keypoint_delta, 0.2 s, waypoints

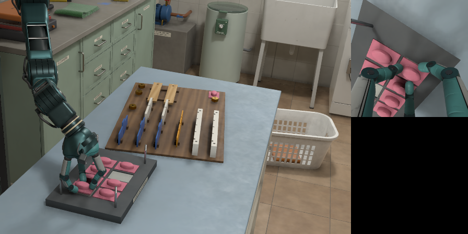R -189 758 1118, 9 99 -5, -96 10 26, 37, tips 0 -23 152, 25 14 152, -25 14 152. Base. Camera 800, 3 44 90, 100 -8 0

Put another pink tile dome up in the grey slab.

R499504502488501501517499492t500503499i493496497m507496497 B500500500
